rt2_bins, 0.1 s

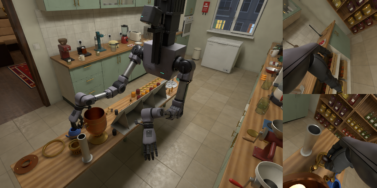R 669 -263 260, -13 0 -99, 99 11 -13, 15, tips 15 30 124, 22 61 126, 5 59 125, -12 43 56, -28 40 51. L 540 286 319, 4 25 -97, -83 -53 -17, 96, tips 15 12 123, 26 -105 124, 5 -106 125, -16 -106 122, -40 -102 103. Base. Camera 1031 596 1117, -66 -51 -55, -63 77 4

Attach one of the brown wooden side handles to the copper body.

0 128 128 126 128 128 128 254 128 128 128 128 128 128 128 128 128 128 128 128 128 128 128 128 128 128 128 128 128 0 128 128 128 128 128 128 128 128 128 128 128 128 128 128 128 128 128 128
